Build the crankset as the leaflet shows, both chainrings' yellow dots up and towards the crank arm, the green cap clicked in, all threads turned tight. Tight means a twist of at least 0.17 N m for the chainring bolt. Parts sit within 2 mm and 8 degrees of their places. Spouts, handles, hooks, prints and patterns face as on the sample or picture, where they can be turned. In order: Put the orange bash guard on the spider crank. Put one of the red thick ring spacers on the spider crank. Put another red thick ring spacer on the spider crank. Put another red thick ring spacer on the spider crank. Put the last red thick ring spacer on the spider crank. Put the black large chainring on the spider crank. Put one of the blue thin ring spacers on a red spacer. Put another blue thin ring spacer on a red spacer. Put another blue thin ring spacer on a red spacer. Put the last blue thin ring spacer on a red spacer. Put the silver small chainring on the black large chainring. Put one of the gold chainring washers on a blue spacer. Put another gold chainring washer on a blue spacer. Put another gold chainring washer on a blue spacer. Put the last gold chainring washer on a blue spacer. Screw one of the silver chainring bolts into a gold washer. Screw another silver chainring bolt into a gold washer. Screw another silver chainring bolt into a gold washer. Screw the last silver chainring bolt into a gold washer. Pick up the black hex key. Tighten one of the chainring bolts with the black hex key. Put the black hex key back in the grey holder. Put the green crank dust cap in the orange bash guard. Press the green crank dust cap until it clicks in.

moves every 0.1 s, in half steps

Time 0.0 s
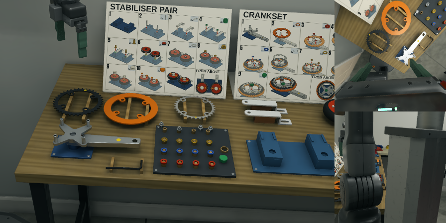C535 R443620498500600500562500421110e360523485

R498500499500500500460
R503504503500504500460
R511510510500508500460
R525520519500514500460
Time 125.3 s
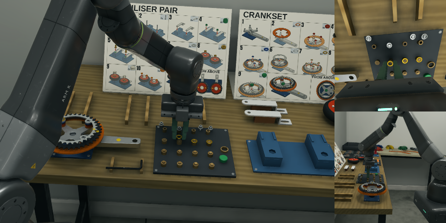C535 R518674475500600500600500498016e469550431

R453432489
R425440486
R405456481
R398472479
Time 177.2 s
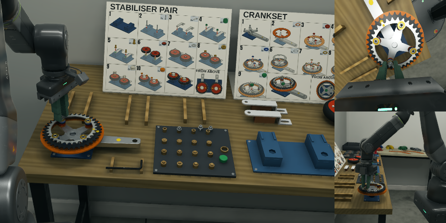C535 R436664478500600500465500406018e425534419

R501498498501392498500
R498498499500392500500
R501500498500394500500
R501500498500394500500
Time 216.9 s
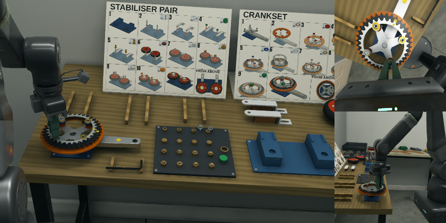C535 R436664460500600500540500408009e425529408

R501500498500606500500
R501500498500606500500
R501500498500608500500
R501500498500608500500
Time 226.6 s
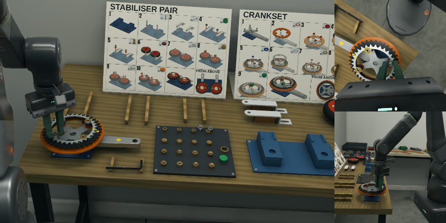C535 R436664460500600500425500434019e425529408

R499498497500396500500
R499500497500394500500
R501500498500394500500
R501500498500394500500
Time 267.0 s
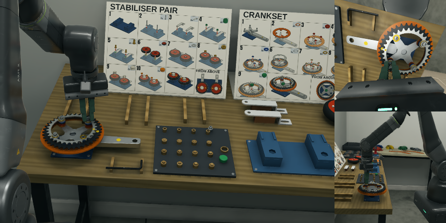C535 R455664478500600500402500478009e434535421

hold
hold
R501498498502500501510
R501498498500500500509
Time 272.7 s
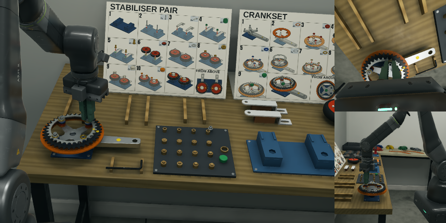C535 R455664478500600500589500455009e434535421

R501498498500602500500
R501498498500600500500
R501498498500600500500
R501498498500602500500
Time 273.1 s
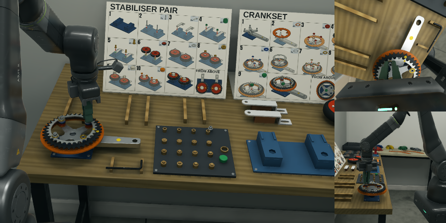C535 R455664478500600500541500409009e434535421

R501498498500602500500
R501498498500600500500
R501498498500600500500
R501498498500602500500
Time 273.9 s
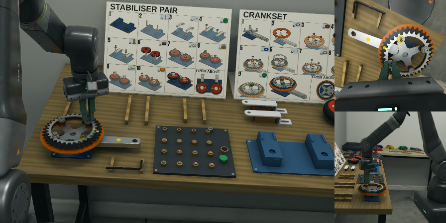C535 R455664478500600500406500466009e434535421

R501498498501558498500
R501498498500520500500
hold
hold
hold
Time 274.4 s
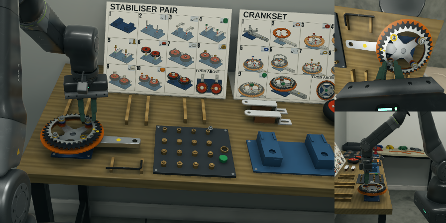C535 R455664478500600500402500482019e434535421

R501488498500498500500
R504478499500494500500
R521476501500484500500
R535480503500472500500
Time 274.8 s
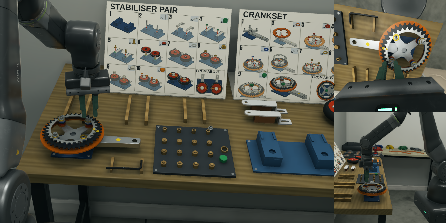C535 R456661478500600500402500478019e435534419

R542488506500464500500
R544494506500464500500
R544496506500464500500
R542496506500464500500
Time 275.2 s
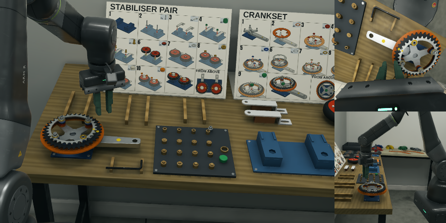C535 R467659480500600500413499451019e439535420

R543498504501464498500
R545500504503464499500
R545500504500464500500
R544498506500464500500
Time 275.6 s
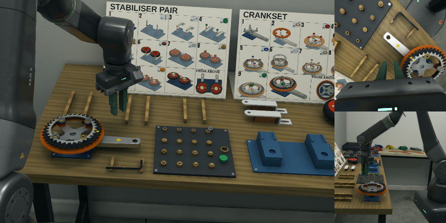C535 R477659481500600500430500429019e444537422

R542498506500464500500
R542498506500464500500
R542500506501464498500
R542498506501464498500
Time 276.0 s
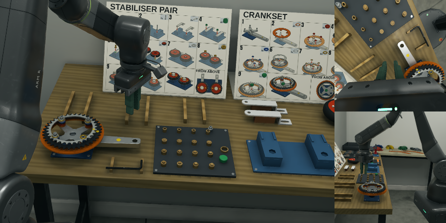C535 R485659483499600500450500414019e449539425

R543498504500464500500
R543498504500464500500
R542498506501464498500
R542498506500464500500
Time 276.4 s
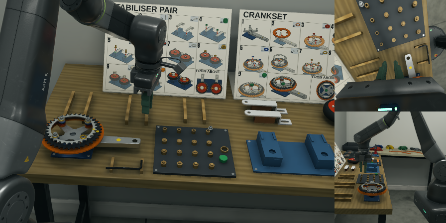C535 R496659484500600500479500402019e454541427

R543498504500464500500
R542498506501464498500
R542500506500464500500
R542500506500464500500
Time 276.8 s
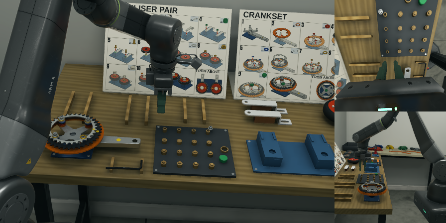C535 R506659486500600500507500400019e459544429

R543498504501464498500
R543498504501464498500
R543498504500464500500
R542500506500464500500
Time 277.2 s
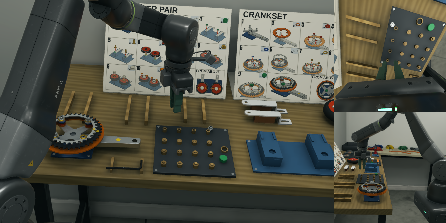C535 R516659487500600500534500406019e465548431

R542500506500464500500
R542502506502464501500
R542504506502464501500
R542506506501464498500
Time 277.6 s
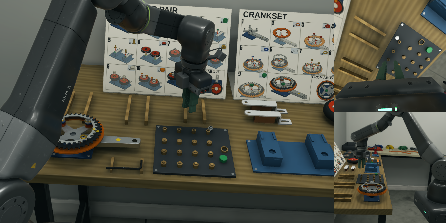C535 R526660489499600500559501419019e471552433

R542508506501466498500
R543510504500466500500
R541514503500464500500
R540520505501464498500
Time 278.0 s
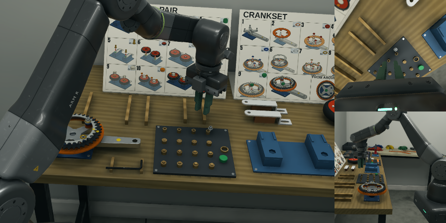C535 R536663491499600500579501438019e477558436

R539532504501468498500
R532544504500472500500
R518540502500484500500
R504526499501494498500
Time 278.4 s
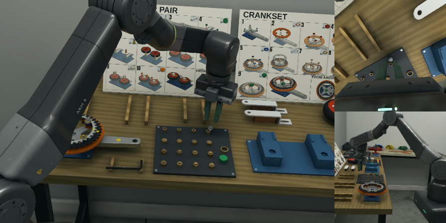C535 R543672492499600500589500455019e482566440

R499512497
R499504497
hold
hold
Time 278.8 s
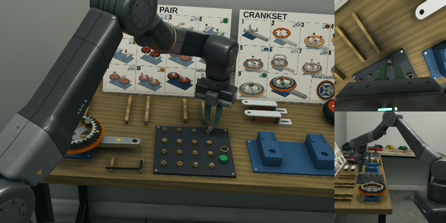C535 R543673492500600500590500456019e483567440

hold
hold
hold
R496498499
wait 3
R499506497500496500500
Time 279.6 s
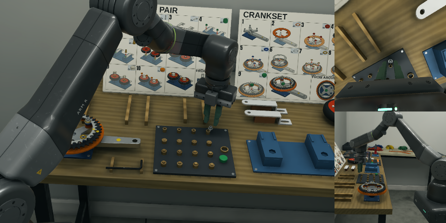C535 R543673492500600500590500456019e482566440

R498516499500490500500
R498520499
R498516499
R499508497
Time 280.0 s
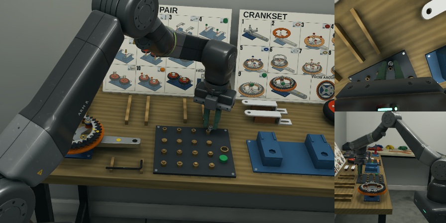C535 R543677492500600500592500460019e483569441

R499502497500498500500
hold
R498498499500500500481
hold
hold
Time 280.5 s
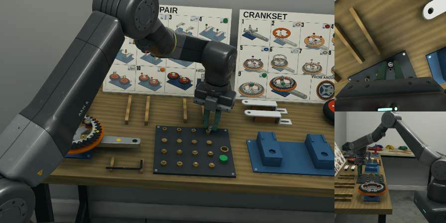C535 R543678492500600500592500460019e483569442

hold
hold
hold
R499490497
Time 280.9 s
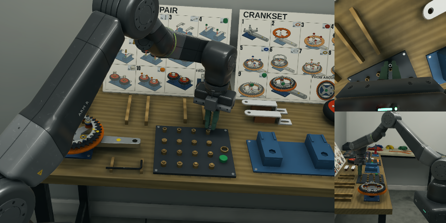C535 R543678492500600500592500460009e483569442

R499478497
R491458495
R478436491502496501500
R456428481500490500500
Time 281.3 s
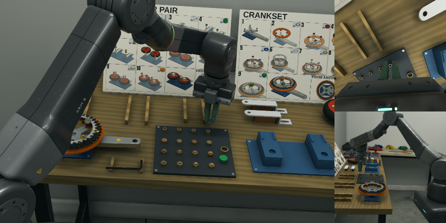C535 R541669491500600500592500461009e481563438

R431436473500486500500
R414452467500484500500
R404468464500482500500
R401480463499480502500
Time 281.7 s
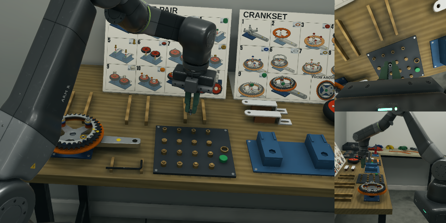C535 R526659486500600501596500471009e468549430

R399486460499480502500
R399492460500480500500
R399496462500480500500
R399498462500480500500
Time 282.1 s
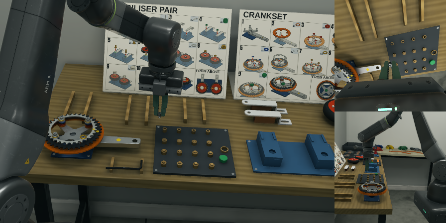C535 R504657478500600501599500486009e455539422

R399498460500480500500
R399498460499480502500
R399498462499480502500
R399498462500480500500
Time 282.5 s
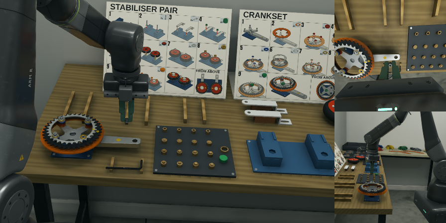C535 R482657469500600500600500502009e444532414

R399498462500480500500
R407500463499482502500
R418504468499484502500
R440508478499488502500
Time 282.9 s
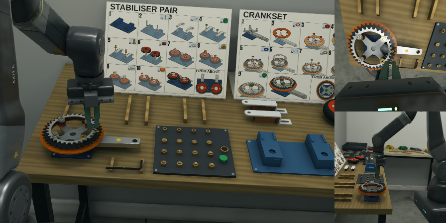C535 R459657461500600500598500518009e434528406

R468512487
R487510494500498500500
hold
R498502499
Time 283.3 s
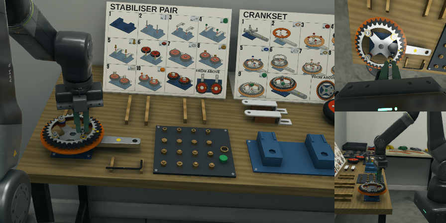C535 R454659459500600500598500521009e433528406

hold
hold
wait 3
R503500499
hold
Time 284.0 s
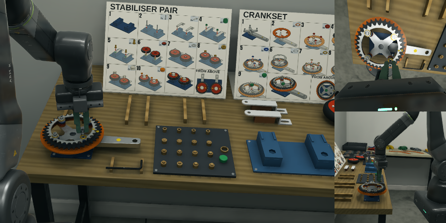C535 R454660459500600500598500521009e433528406

hold
hold
R497504501
R497510503
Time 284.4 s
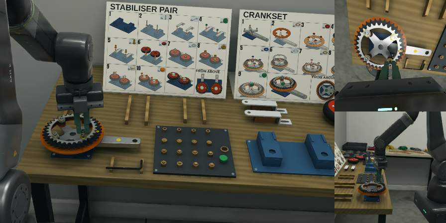C535 R454661460500600500598500521009e433529407

R499512502
R500510500
R501508498
R501508498500508500500
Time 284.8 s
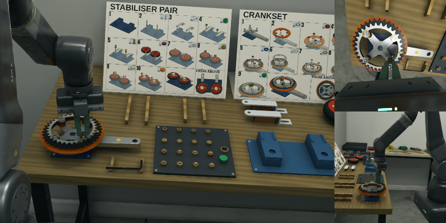C535 R454663460500600500598500521009e433530409

R501506498500544500500
R501502498500582500500
R503502499500600500500
R501502498500604500500
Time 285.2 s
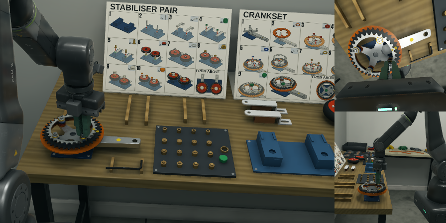C535 R454663460500600500591500460009e433530410

R501502498500604500500
R501502498500604500500
R501502498500604500500
R501502498500604500500
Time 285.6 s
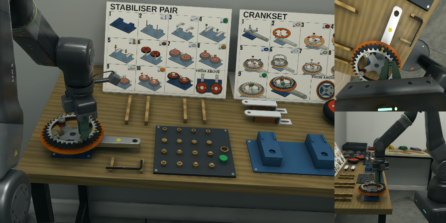C535 R455663460500600500545500411009e433530410

R501502498500606500500
R501502498500606500500
R499502497502604501500
R499502497502604501500
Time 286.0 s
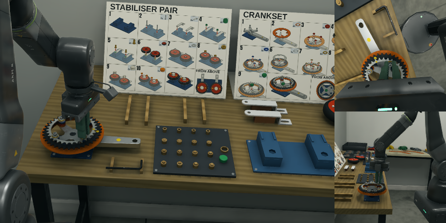C535 R455663459500600500458500409009e433530409

R499502497500604500500
R499502497500604500500
R499502497500604500500
R498502499500598500500
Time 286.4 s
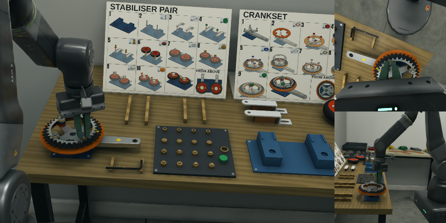C535 R454663459500600500410500457009e433530409

R498502499500560500500
R500502500500520500500
R500500500500504500500
hold
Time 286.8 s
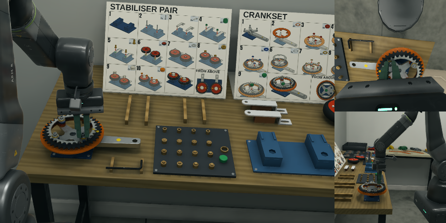C535 R454663459500600500401500483009e433530409

R500502500500500500510
hold
hold
hold
R501500498500492500500
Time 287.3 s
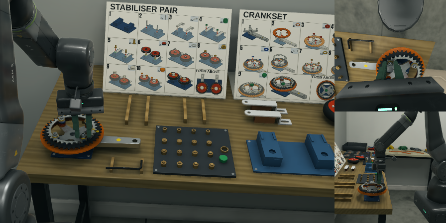C535 R454664459500600500402500483019e433530410

R501498498500454500500
R499498497500414500500
R498498499500396500500
R498498499500392500500
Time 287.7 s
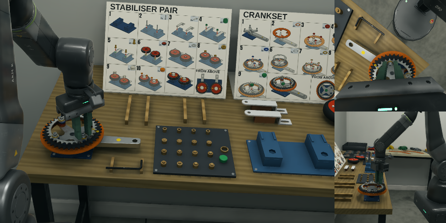C535 R454664459500600500424500434019e433530409

R500500500500392500500
R501500498500394500500
R501498498500394500500
R499498497500392500500
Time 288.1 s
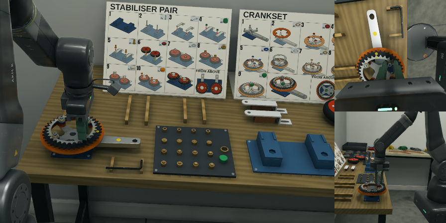C535 R454664459500600500496500400019e433530409

R498500499500392500500
R500500500500392500500
R500498500500392500500
R501498498500394500500
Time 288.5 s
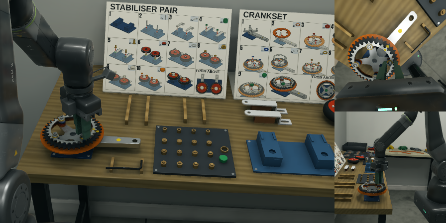C535 R454663459500600500578500437019e433530409

R499500497500394500500
R498500499500392500500
R500498500500392500500
R500498500500394500500
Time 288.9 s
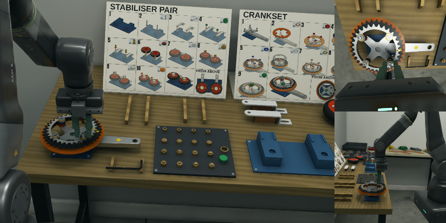C535 R454663459500600500599500514019e433530409

R501500498500394500500
R499500497500392500500
R498498499500392500500
R498498499500392500500
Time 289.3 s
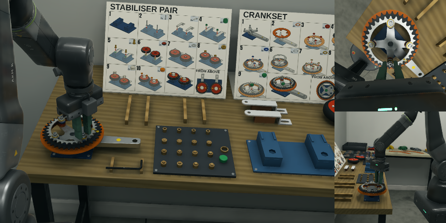C535 R454663459500600500557500582019e433530409

R501500498500392500500
R501500498500394500500
R500498500500394500500
R498498499502392501500
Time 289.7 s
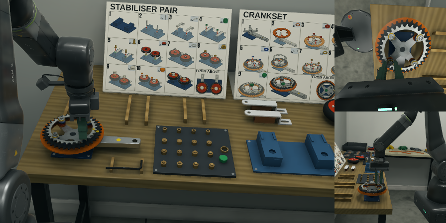C535 R454663459500600500479500598019e433530409

R499498497502392501500
R501498498501392498500
R500500500501392498500
R498500499500400500500
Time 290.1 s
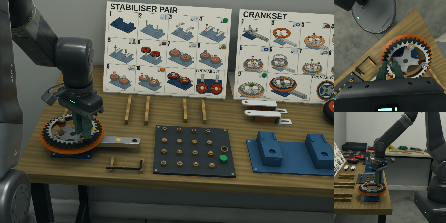C535 R454663459500600500419500559019e433530409

R501498498500440500500
R501498498500480500500
hold
R498500499500500500481
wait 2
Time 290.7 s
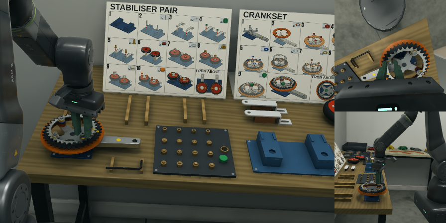C535 R454663459500600500406500535019e433530409

hold
hold
hold
R501500498500508500500
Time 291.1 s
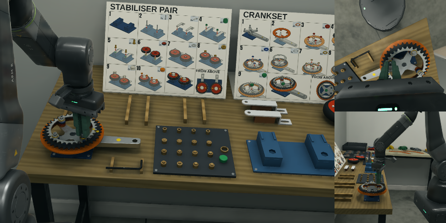C535 R454663459500600500406500535009e433530409

R501500498500546500500
R501500498500586500500
R501500498500604500500
R501500498500606500500
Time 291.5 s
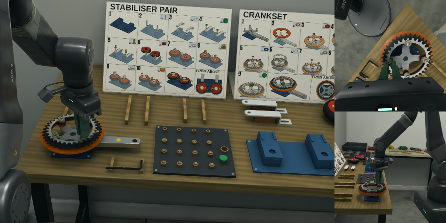C535 R454663459500600500438500579009e433530409

R501500498500608500500
R501500498500608500500
R501500498500606500500
R501500498500608500500
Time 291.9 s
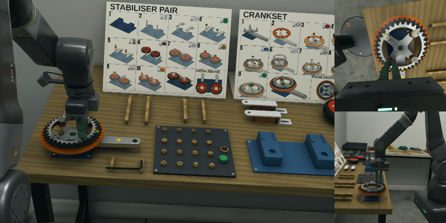C535 R454663459500600500515500599009e433530409

R501500498500608500500
R501500498500606500500
R501500498500608500500
R501500498500608500500
